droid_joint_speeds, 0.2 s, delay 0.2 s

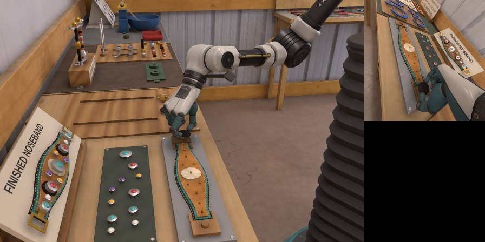R joints 12 25 87 35 -61 -16, 510 -368 29, 3 1 -100, 97 22 3, 18, tips 17 23 107, 17 68 108, 6 45 62, -10 43 56, -22 42 51. Torso joints 435. Base. Camera 1049 259 498, -58 -68 -46, -76 65 0

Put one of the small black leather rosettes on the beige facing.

[0.26, -0.32, -0.28, -0.31, 0.02, -0.03, 0.97, 0.000, 0.000, 0.000, 0.000, 0.000, 0.000, 0.000, 0.000, 0.000, 0.000, 0.000, 0.000, 0.000, 0.000, 0.000, 0.000, 0.000, 0.000, 0.00]
